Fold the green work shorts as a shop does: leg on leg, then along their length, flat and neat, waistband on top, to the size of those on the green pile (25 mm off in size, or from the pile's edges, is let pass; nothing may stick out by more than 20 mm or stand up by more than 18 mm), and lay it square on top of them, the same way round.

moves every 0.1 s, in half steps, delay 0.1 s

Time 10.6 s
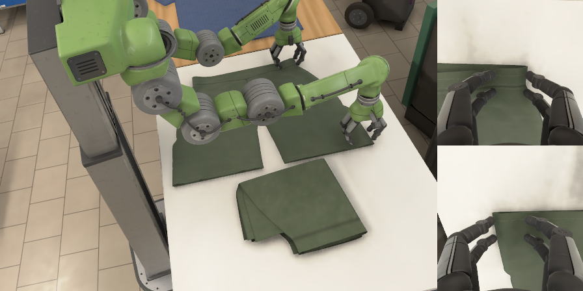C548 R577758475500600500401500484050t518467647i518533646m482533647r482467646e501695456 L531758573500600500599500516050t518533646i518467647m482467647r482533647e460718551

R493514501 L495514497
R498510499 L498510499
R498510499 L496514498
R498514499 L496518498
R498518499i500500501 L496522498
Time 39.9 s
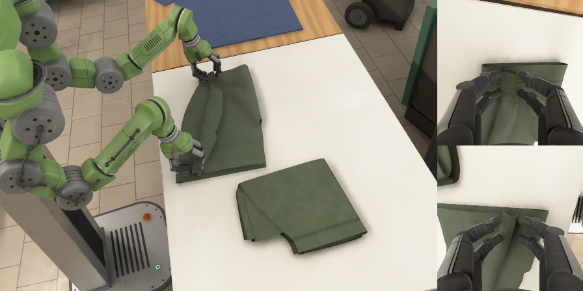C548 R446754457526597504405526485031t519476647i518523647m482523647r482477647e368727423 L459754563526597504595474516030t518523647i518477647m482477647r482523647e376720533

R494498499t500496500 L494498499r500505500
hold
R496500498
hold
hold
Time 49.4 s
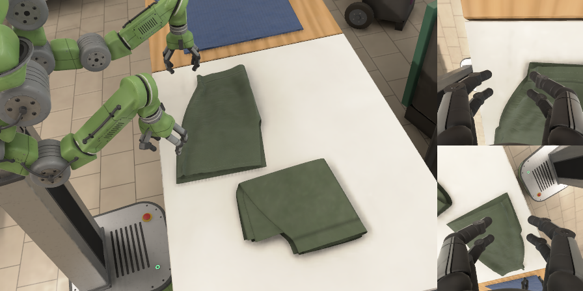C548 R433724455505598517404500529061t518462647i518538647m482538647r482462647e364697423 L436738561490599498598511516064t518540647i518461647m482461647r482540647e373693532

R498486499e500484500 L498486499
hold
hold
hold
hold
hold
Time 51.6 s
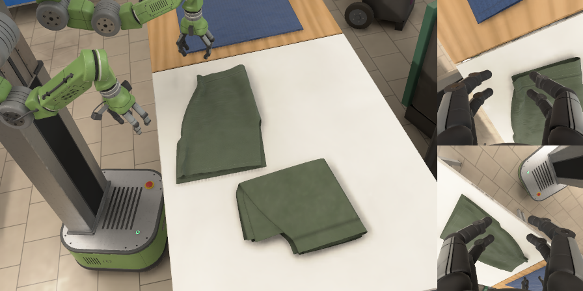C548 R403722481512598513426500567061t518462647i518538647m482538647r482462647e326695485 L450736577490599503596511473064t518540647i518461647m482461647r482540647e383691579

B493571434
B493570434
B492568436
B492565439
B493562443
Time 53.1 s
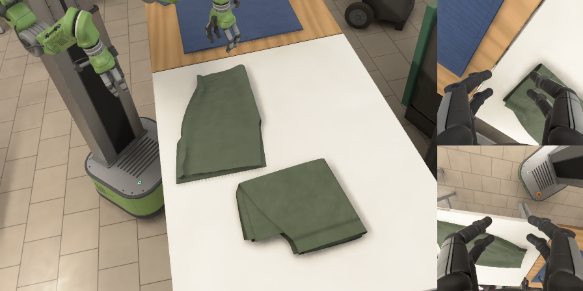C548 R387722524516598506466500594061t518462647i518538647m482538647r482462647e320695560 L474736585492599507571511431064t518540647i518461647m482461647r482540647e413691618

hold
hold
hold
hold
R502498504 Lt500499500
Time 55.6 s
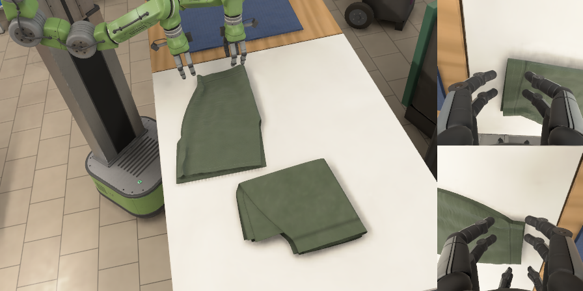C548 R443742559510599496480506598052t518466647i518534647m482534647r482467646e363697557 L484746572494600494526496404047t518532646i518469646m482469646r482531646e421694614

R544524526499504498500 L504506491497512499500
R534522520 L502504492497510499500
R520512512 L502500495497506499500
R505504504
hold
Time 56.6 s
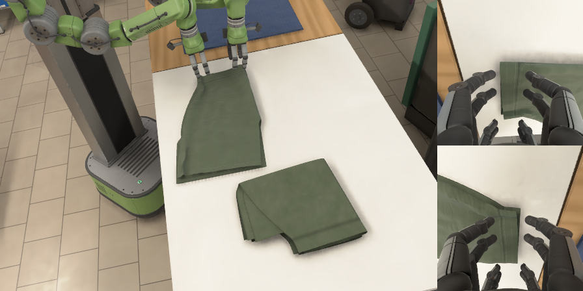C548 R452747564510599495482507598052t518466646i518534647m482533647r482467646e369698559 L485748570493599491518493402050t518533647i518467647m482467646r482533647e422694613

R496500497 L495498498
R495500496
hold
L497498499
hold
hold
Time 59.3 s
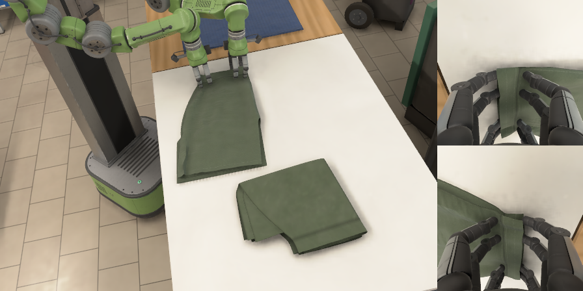C548 R453760562509599495482507598022t518479644i518517642m482515643r482485642e370701558 L485760569494599491518492402020t518521643i518485642m482486641r482514642e422698613

Rt500508499i500491499m500492499r500508499 Lt500492499i500507499m500506500r500494499
Rt500502502i500501503m500500503r500500503 Lt500499502i500497504m500497504r500502503
Rt500500502i500503503m500502503r500498503 Lt500500502i500495504m500496504r500503503
Ri500503502m500502501r500498502 Lt500501502i500496503m500496503r500504503
Rt500497501i500505502m500505501r500495502 Lt500503502i500494502m500494502r500506503
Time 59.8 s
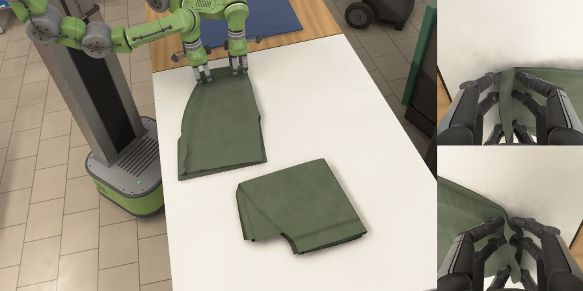C548 R453760562510599494482507598014t518483645i518513644m482512644r482488644e370701558 L485760569494599491518492402014t518517644i518486644m482487644r482511643e422698613

Rt500492501i500511502m500511502r500488502 L497504499t500508502i500490502m500489502r500512503
Rt500489502i500514502m500515502r500485502 Lt500511502i500487502m500486502r500516503
Rt500489502i500513502m500512502r500486502 Lt500512502i500489502m500488502r500515502
Rt500491502i500512502r500489502 Lt500510502i500491501r500512501
Rt500493501i500511502r500492501 Lt500508502i500492502r500509501
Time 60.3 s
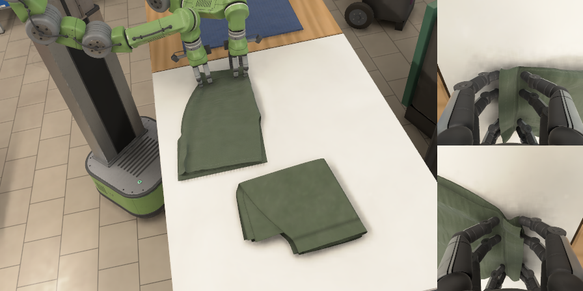C548 R453760562510599494482507598035t518473646i518523645m482527647r482472646e370701558 L485759569494599491518492402035t518527646i518476646m482472647r482528646e422698613

Rt500495501i500511502r500494501 Li500492502
Rt500500501i500505502m500499500r500501500 Lt500500501i500497501m500502500r500500501
Rt500508498i500492499m500489497r500513497 Lt500496499i500505499m500508498r500492498
R496506497t500518494i500477493m500475491r500527491 Lt500486496i500518495m500520494r500479494
R496506497t500526490i500466485m500465484r500536484 Lt500477492i500530488m500530488r500468488
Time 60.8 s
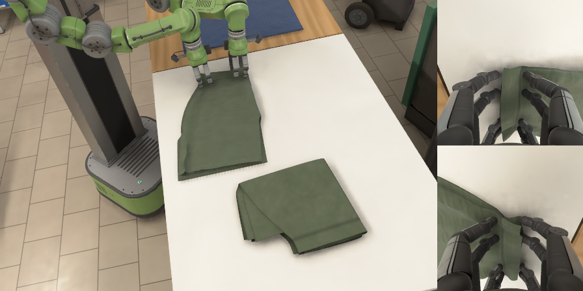C548 R453760562510599494482507598025t518478645i518518644m482518644r482480644e370701558 L485759568494599491518492402029t518525645i518480645m482480645r482524645e422698613

Rt500517495i500477491m500478492r500522492 Lt500482494i500524491m500523491r500476491
Rt500506500i500494499m500493500r500508499 Lt500492499i500509498m500508498r500491498
Rt500502501i500499502m500498502r500503501 Lt500498501i500501502m500501502r500499502
Rt500501501i500501502m500500502r500501501 Lt500500502i500499503m500498503r500502503
Rt500500501m500501501r500501501 Li500498502m500497502r500503502
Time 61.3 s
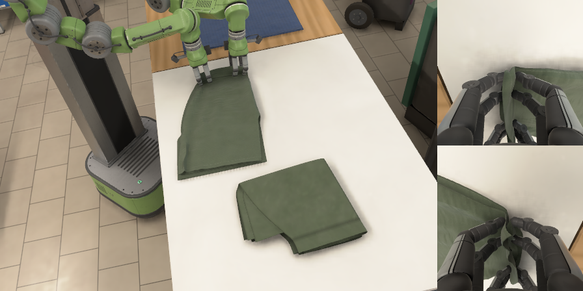C548 R453760562510599494482507598008t518485644i518509643m482510643r482488643e370701558 L485759569494599491518492402007t518514644i518492643m482492642r482510643e422698613

Rt500498501i500503501m500504501r500498501 L497504499t500502501i500496502m500495502r500505502
Rt500494502i500509503m500509503r500492503 Lt500506502i500490502m500490503r500509503
Rt500491502i500513503m500513503r500489503 Lt500509502i500487502m500487503r500512503
Rt500491502i500512502m500512502r500489502 L497504499t500510502i500488502m500489502r500511502
Rt500492502i500510501m500507501r500491501 Lt500510503r500509502
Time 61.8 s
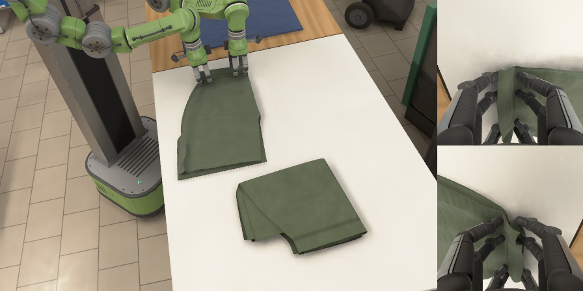C548 R453760562510599494482507598024t518479645i518519645m482522646r482479646e370701558 L485759569494599491518492402024t518520645i518479646m482479646r482521646e422698613

Rt500494502i500509502r500493501 Lt500508502i500495501r500507501
Rt500495502i500508502r500495501 Lt500507502i500495501r500505501
Rt500499501i500503502m500498500r500501501 Lt500501501i500499501m500501500r500500501
R496504497t500507498i500492498m500489497r500511497 Lt500493499i500510498m500511497r500488497
Rt500516495i500480493m500478492r500524492 L497506499t500483494i500524491m500525490r500473490
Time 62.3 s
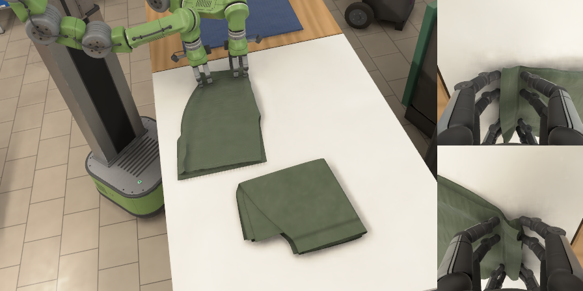C548 R453759562510599494482507598029t518477647i518522646m482521646r482476647e370701558 L485759568494599491518492402028t518523646i518478646m482479646r482524647e422698613

Rt500521492i500472489m500473488r500529488 Lt500475489i500535483m500534483r500464482
Rt500512496i500483494m500484494r500517494 Lt500483494i500522490m500521491r500477490
Rt500505499i500495499m500494499r500507498 Lt500493499i500508498m500508499r500491498
Rt500504500i500497500m500495500r500505499 Lt500495500i500506499m500506500r500493499
R497502499t500500501i500502502m500501502r500500501 Lt500500501i500499501m500499502r500500501
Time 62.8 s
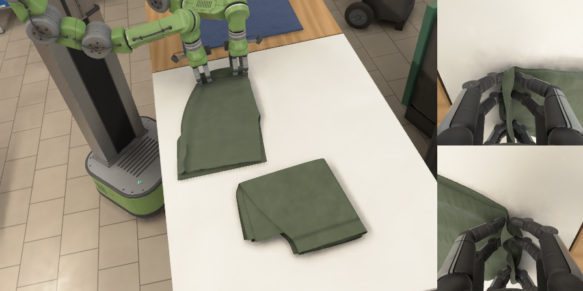C548 R453760562510599494482507598006t518487644i518509643m482509643r482489643e370701558 L485759568494599491518492402004t518512644i518492643m482492642r482509643e422698613

Rt500495502i500509503m500508503r500494503 L497504499t500506502i500491503m500491503r500508503
Rt500494502i500510503m500510503r500492503 L497504499t500508503i500488504m500488504r500511504
Rt500493502i500510502m500510502r500491502 Lt500508503i500489503m500488503r500512503
Rt501493502i500505501m500506501r500493502 Lt501508503i500492502m500494502r500510502
Ri500504501m500502501r500494501 Lt501508503i500497501r500508502
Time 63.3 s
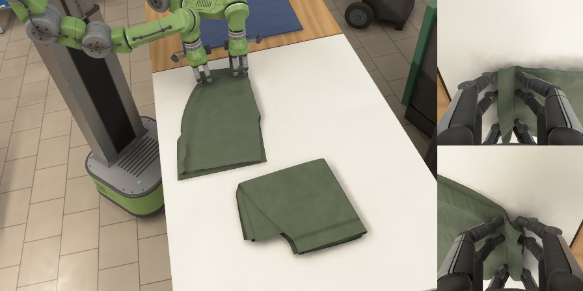C548 R453759562510599494482507598021t518481646i518519646m482520646r482480646e370701558 L485759568494599491518492402021t518517646i518480646m482480647r482520646e422698613

Rt501495502r500496501
Rm500499500 Lt500507502
Lr500502500
Rt499500500i500501500m500498499r500501499 Lt500500501i500502499m500503499r500498499
Rt499511496i500486495m500484494r500517494 Lt500490497i500513495m500514495r500485495
Rt500521492i500472488m500471487r500530487 Lt500482493i500525489m500526489r500473489
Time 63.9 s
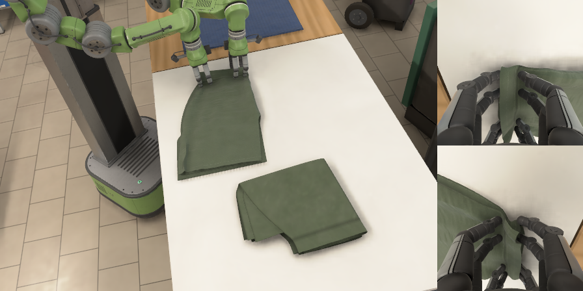C548 R453760562510599494482508598020t518481646i518518645m482517645r482481646e370701558 L485759568494599491518492402019t518518646i518483646m482483646r482520646e422698613

Rt500526487i500464480m500465480r500537480 Lt500477489i500531484m500531484r500467484
Rt500518492i500476488m500475487r500526487 Lt500486494i500518492m500518492r500481492
Rt500515493i500481491m500479490r500521490 Lt500488496i500515494m500514494r500484494
L496504502t500488495i500516493m500515493r500484493
R497502499t500518491i500477487m500475486r500526486 L498504501t500484493i500521490m500521489r500479489
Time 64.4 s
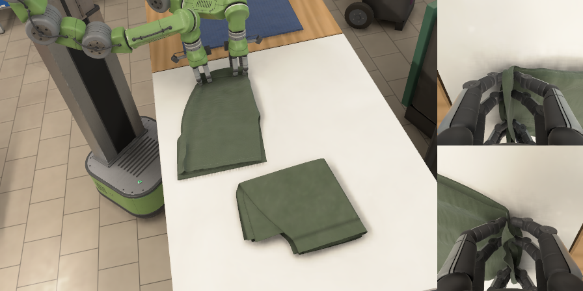C548 R453760561510599494482507598003t518488644i518508643m482508643r482490643e370701558 L485759568494599491518492402002t518511644i518492643m482493643r482509643e422698612

Rt500523488i500471482m500470481r500531481 Lt500479489i500527484m500527484r500473484
R497504499t500524487i500470481m500469480r500532480 L498506501i500526485
Rm500468480r500532480 Lt500478488i500529482m500529482r500471482
Lt500476486i500531480m500531480r500469480
R497504499r500533480 Lr500468480
L498506501
L497506499
hold
Lt500476486
hold
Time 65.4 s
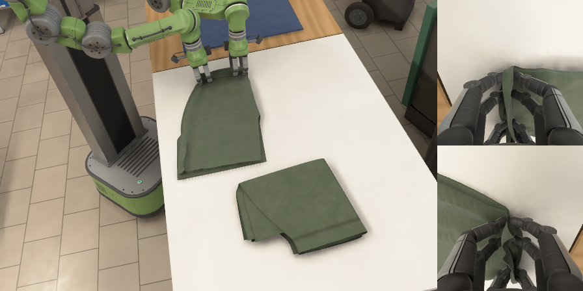C548 R453760561510599494482507598002t518489644i518507642m482508643r482490643e370701558 L485759567494599491518492402001t518510644i518492643m482493643r482509643e422698612

hold
R497498499 L496500502
R497492499500502500500 L498494501
R496486497 L497488499498502501500r500468479
R496480497497500499500 L498480496497502499500
R497474495496500500500 L499474494495500498500
R499468489495500498500 L499468489495500498500
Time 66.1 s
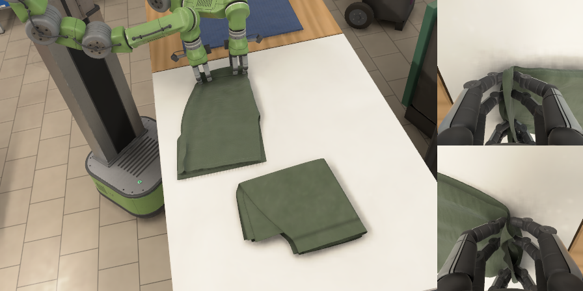C548 R453757561510599493482509598002t518489644i518507642m482508643r482490643e370700558 L485757567494599490517491402001t518510644i518493643m482493643r482509643e422697613

R500460484493500499500t500524487 L500462484493500499500
R501456477490500499500r500533479 L502456478493500499500
R503452471490500499500 L504450473490500499500
R502450467490500499500i500469480m500468479 L502448467490500499500
R504446461490500499500 L506446460489500497500
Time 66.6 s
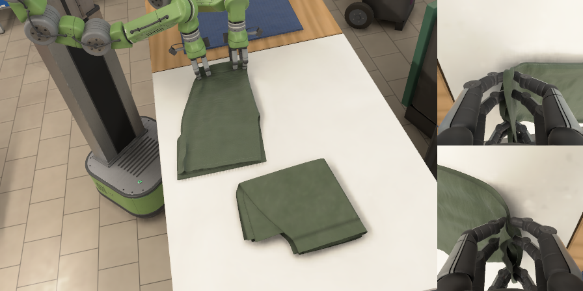C548 R454747555511598486482516597002t518489644i518507642m482508643r482490644e371697558 L486746562495598483517484403001t518510644i518493643m482493643r482509643e424694611

R504446457490502499500 L506446456492500498500
R504446452493502499500r500534479 L505446454493500499500
R504446450493500499500 L505444451495500498500
R506446449 L506446449495500498500
R505446451495500498500 L506446449495500498500
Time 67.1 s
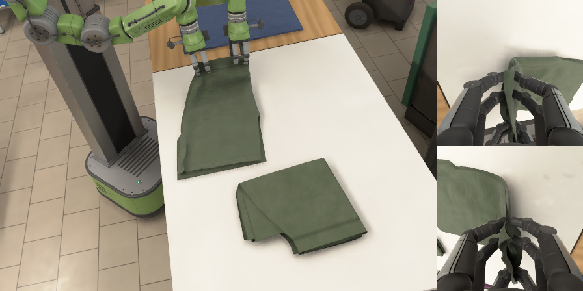C548 R456733544512597480483522596002t518489644i518507642m482508643r482490644e373691555 L488733550496597477517478404001t518510644i518493643m482493643r482509643e428688605

R505450451495500498500 L506448453495500498500
R505454454493500499500 L504452457495500498500
R503458460 L503458460i500531480
R501462465 L503462464
R503468471 L503468471
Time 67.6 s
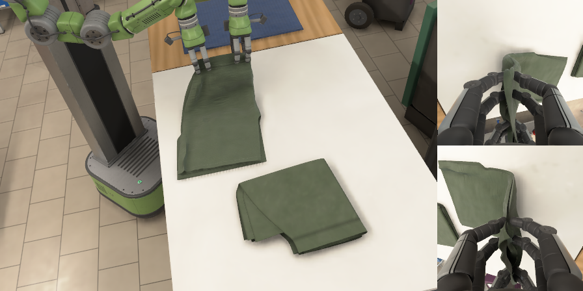C548 R458721532513596476483526595002t518489644i518507642m482508643r482490644e376686551 L490721538496596473517474405001t518510644i518493643m482493643r482509643e433681599

R501476477 L502476478
R500484487 L500486488
hold
hold
hold
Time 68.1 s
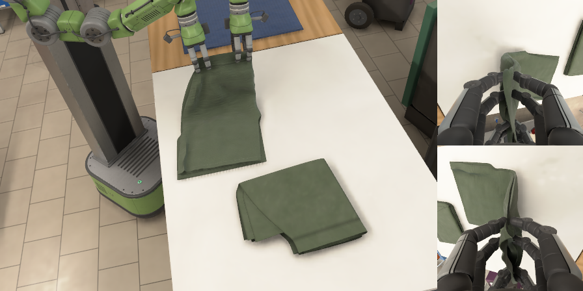C548 R458717528513596476483526595002t518489644i518507642m482508643r482490644e378684550 L491717534497596473517474405001t518510644i518493643m482493643r482509643e434679597

hold
hold
R496498502
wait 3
B503497500
B511489500
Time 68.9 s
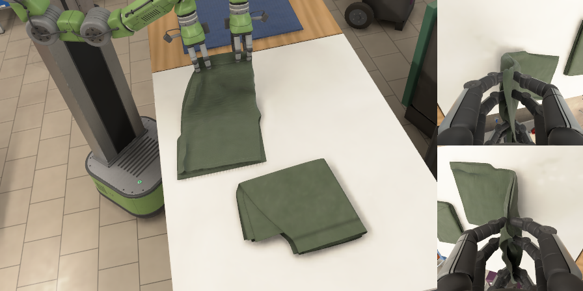C548 R458717528513596476483526595002t518489644i518507642m482508643r482490644e378684549 L491717534497596473517474405001t518510644i518493643m482493643r482509643e434679596

B522478500
B533468500
B540462499
B543459499
B542460500
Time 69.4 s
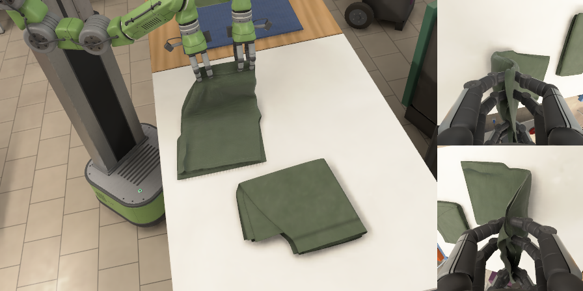C548 R461717508513596476483526595002t518489644i518507642m482508643r482490644e381684527 L494717515497596473517474405001t518510644i518493643m482493643r482509643e438678574

B536465500
B527474500
B514486500
hold
hold
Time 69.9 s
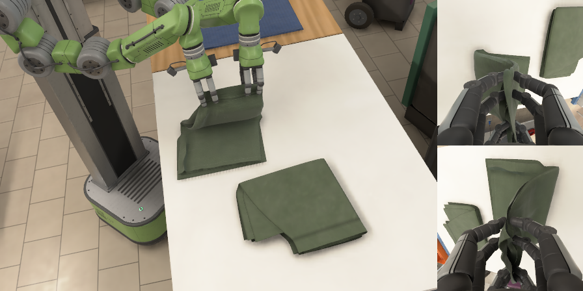C548 R464718488513596476483526595002t518489644i518507642m482508643r482490644e383684511 L497718494497596474517475405001t518510644i518493643m482493643r482509643e440679558

hold
hold
hold
hold
hold
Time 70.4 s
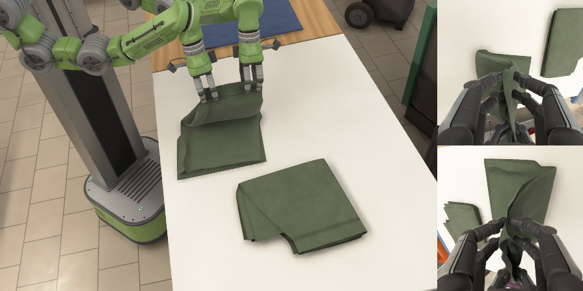C548 R464717490513596476483526595002t518489644i518507642m482508643r482490644e384684511 L497717496496596473517474405001t518510644i518493643m482493643r482509643e440679558

hold
hold
hold
hold
hold
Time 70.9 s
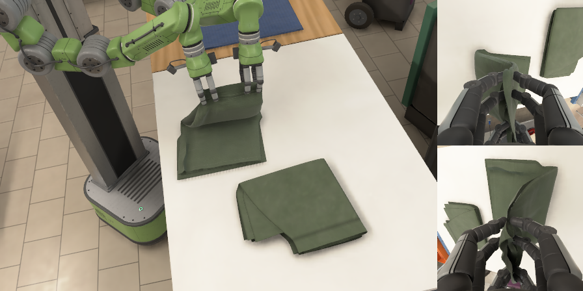C548 R464717490513596476483526595002t518489644i518507642m482508643r482490644e384684511 L497717496497596473517474405001t518510644i518493643m482493643r482509643e440679558

hold
hold
hold
hold
R496498502 L496498505 B501499500
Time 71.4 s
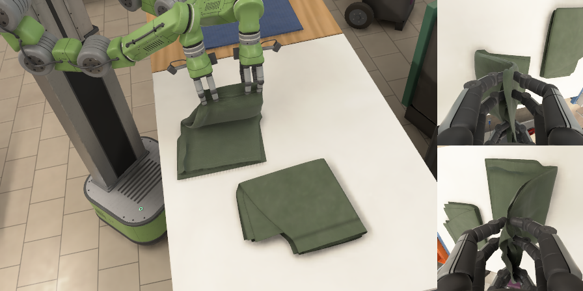C548 R464717489513596476483526595002t518489644i518507642m482508643r482490644e384684511 L497717496497596473517474405001t518510644i518493643m482493643r482509643e440679558

R496498505 L496498505 B502499500
R495498507 L495498507 B503498499
R494498510 L494498510 B505498499
R492498514 L493500515 B506497499
R491498516 L491498516 B508496499
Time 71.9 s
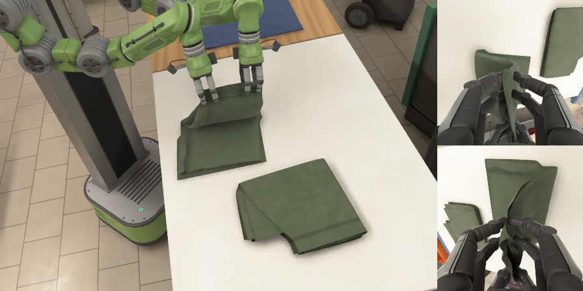C548 R464717490513596476483526595002t518489644i518507642m482508643r482490644e384684510 L497717496497596473517474405001t518510644i518493643m482493643r482509643e440680558

R490500519 L490498519 B508495499
R488498520 L489498522 B510495499
R487498523500498500500 L488498525 B511495498
R488498527 L488498527500498500500 B512494498
R486500528 L487500530 B512493498
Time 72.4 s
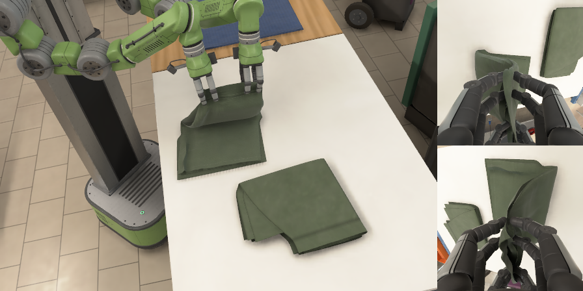C548 R464717490513596476483526595002t518489644i518507642m482508643r482490644e384685507 L497717496497596473516474405001t518510644i518493643m482493643r482509643e439682556

R485498531 L485498531 B513493498
R484496532 L484498532 B514493498
R484498532 L485498534 B515492498
R486498533 L486498536 B515492498
R485500534500498500500 L486498536 B515492497
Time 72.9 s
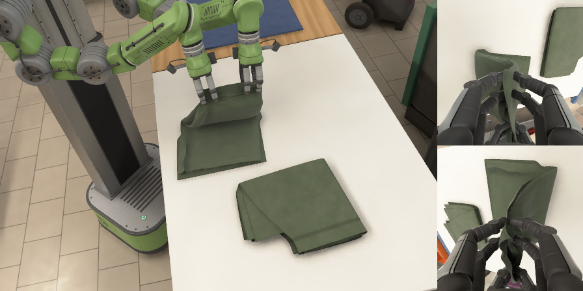C548 R464717490513596475484527595002t518489644i518507642m482508643r482490644e384686503 L496717496497596473517474405001t518510644i518493643m482493643r482509643e439684553

R484500537 L484500537502498499500 B516492497
R484498537 L484498537 B516491498
R483498535 L484498537 B516492498
R485498534 L485498534 B515492498
R483498535500498500500 L483498535 B515492497
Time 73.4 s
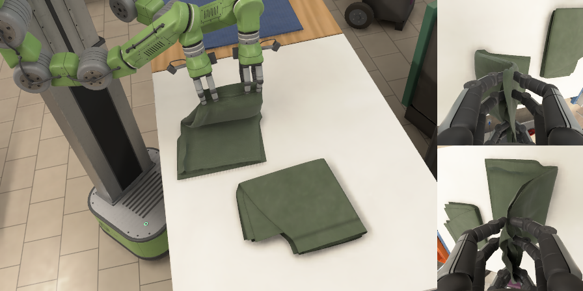C548 R464717490513596475484526595002t518489644i518507642m482508643r482490644e385686498 L497717496497596473517474405001t518510644i518493643m482493643r482509643e437686550

R485498534 L486498536 B515492498
R484498532 L485498534500498500500 B515492498
R485498530 L486500531 B514493498
R487498529 L487500529 B513493498
R488498528 L487498529 B512494498
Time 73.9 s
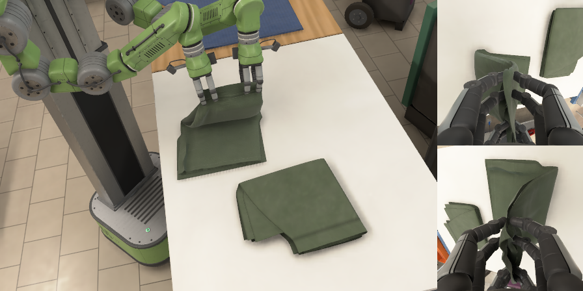C548 R464717489513596475484527595002t518489644i518507642m482508643r482490644e385686493 L496718496497596473517474405001t518510644i518493643m482493643r482509643e436687547

R487498526 L488496528 B511494498
R488498523 L488498523 B510495498
R489498521500498500500 L489500521 B509495499
R491500517 L491498517 B508496499
R492500514 L493498516 B507496499
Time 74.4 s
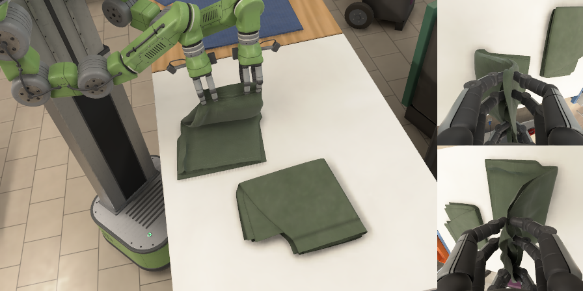C548 R464717489513596475484527595002t518489644i518507642m482508643r482490644e386686489 L496717496497596473516474405001t518510644i518493643m482493643r482509643e435687545

R493498511 L494498513 B506497499
R493498509 L494498510 B504498499
R494498506 B502499500
L495498503
hold
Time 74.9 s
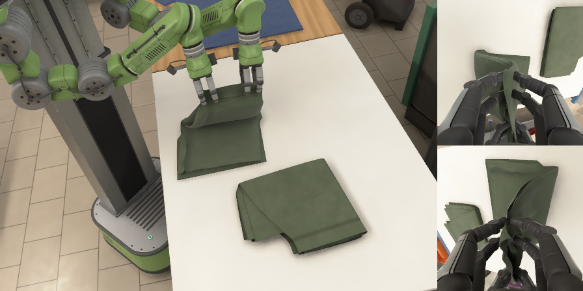C548 R464717489513596475484526595002t518489644i518507642m482508643r482490644e386686488 L497717495497596473516474405001t518510644i518493643m482493643r482509643e435687544

hold
hold
hold
R503498489503500501500 L503498489502498499500
R506498478505498501500 L507496480504498500500
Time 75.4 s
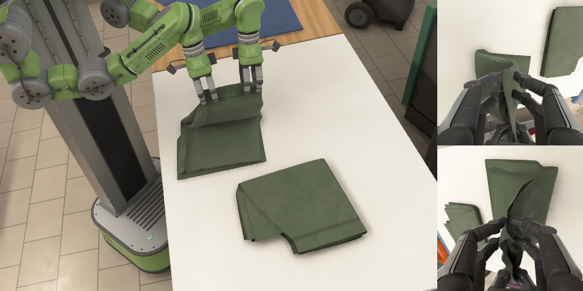C548 R464717489513596476484526595002t518489644i518507642m482508643r482490644e387686488 L496717496497596473516474405001t518510644i518493643m482493643r482509643e435687543

R507498468508498502500 L508496470507500500500
R505498462510498501500 L506498464508500502500
R504502460510500501500 L504502460508500502500
R501508460510500501500 L504508460510500501500
R502522461510500501500 L504522460512500500500
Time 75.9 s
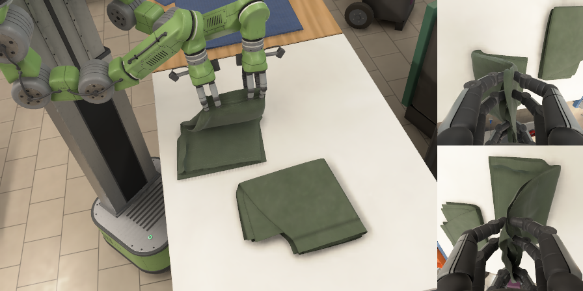C548 R466718481512598483483519597002t518489644i518507642m482508643r482490644e388687483 L499718487495598480517481403001t518510644i518493643m482493643r482509643e441684537

R504534460513500502500 L504534460512500500500
R503544459514500503500 L504542460513500502500
R503544459515500502500 L504544460513500502500
R504544460514500501500m500467479 L505544462514500501500
R504542463514500501500t500524486 L504542463514500501500
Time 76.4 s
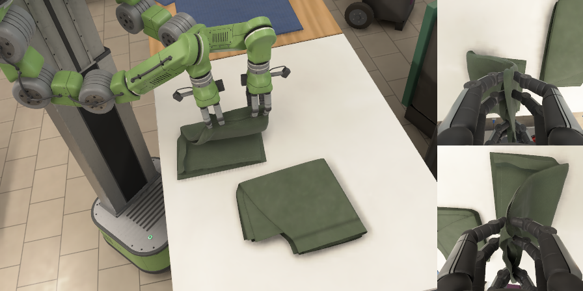C548 R468728471509599495482507598002t518489644i518508643m482508643r482490644e390692477 L500728477493599492517493402001t518510644i518493643m482493643r482509643e446685527

R502538464514500501500 L503538466514500501500
R501534467513500502500 L502534468513500502500m500532479
R501530471510500501500 L502528473509500499500
R501524478507500500500 L501522478504500500500
R498514489 L498512489502500499500
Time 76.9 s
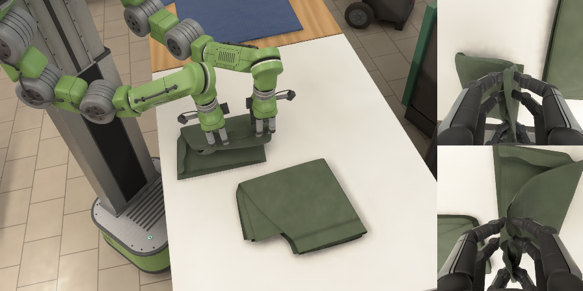C548 R469737463508600506482495598002t518490644i518508643m482508643r482490644e391695471 L502737469491600503517505402001t518510644i518493643m482493643r482509643e450684519

hold
hold
L498498501
hold
hold
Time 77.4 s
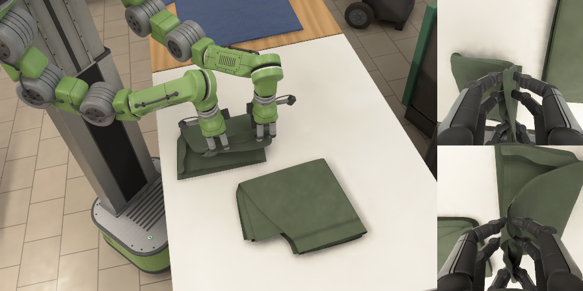C548 R469739462508599507482495598002t518490644i518508643m482508643r482490644e391696471 L502738468492600504517505402001t518510644i518493643m482493643r482509643e451684518

hold
hold
L498498504
hold
hold
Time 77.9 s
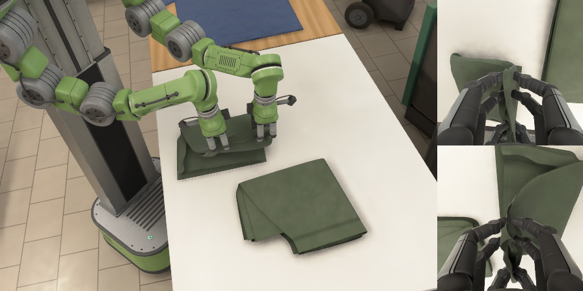C548 R469739462508599507482495598002t518490644i518508643m482508643r482490644e391696471 L502739469492600504517505402001t518510644i518493643m482493643r482509643e451685519

hold
R500512488503500501500 L500512488503500501500
R502526476 L503526477
R503536470503500501500 L504534472
R501536471 L502536473
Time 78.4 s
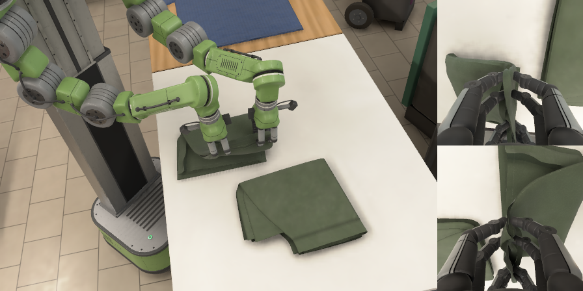C548 R470743458507599508482493598002t518490644i518508643m482508644r482490644e392697469 L503743465491599505517507402001t518510644i518493643m482493643r482509643e453685515

R500534477497500499500 L502534476
R499532482 L500532481496500498500
R499526487495500499500 L500526488493500497500
R499520491 L499520491
R500512493495500499500 L500510493495500499500
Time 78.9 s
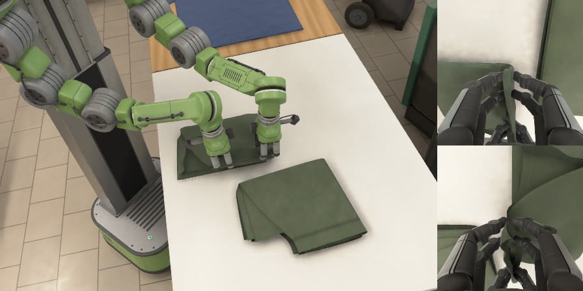C548 R471751454508600506482496598002t518490644i518508643m482508643r482490644e392699468 L503751460491600503518504402001t518510644i518493643m482493643r482509643e453687513

R499504491t501522488i500471483m500469481r500531481 L500502493t500478488i500529483m500529482r500470482
R498500492497500499500t501519490i500475486m500473484r500527484 L500500496496500498500t500482491i500523487m500523487r500476487
R499498494497500499500t500518491i500477488m500475486r500526486 L499498494496500498500t500484492i500521489m500521489r500478489
R499500494495500499500t500513494i500483492m500482491r500519491 L499500494t500489495i500514493m500515493r500485493
R499498494t500502499i500498500m500498499r500504499 L499498494496500500500t500499500i500501500m500501500r500498500
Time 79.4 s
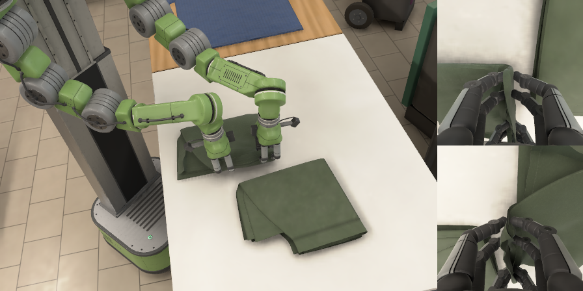C548 R471752452508600503482499598003t518489645i518508643m482508644r482490644e391699468 L504752458492600500518501402001t518510645i518493643m482493643r482509644e453687513

R499498494497500499500t500493502i500510503m500510503r500493502 L499498494t500508502i500489503m500489503r500509503
R499498494497500499500t500493502i500510503m500510503r500492502 L500498496497500499500t500507502i500490504
R499498494497500499500t500489502i500515503m500515503r500488502 L499498494497500499500t500511501i500485503m500485503r500514502
R499498494497500499500t500496500i500506501m500507501r500495501 L499500494496500498500t500503500i500491502m500494501r500505501
R499498494497500499500t500494500i500507500m500507500r500493500 L499498494496500498500t500506499i500491500m500493500r500507500
